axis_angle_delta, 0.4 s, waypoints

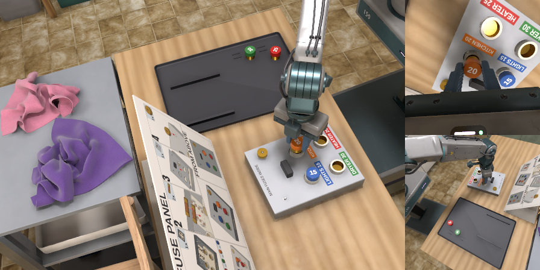R 587 288 82, 0 0 -100, -55 84 0, 31. Camera 906 787 999, -11 -55 -83, -93 34 -11

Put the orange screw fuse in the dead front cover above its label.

position: -0.1 0.0 -1.1; gripper: 0.0
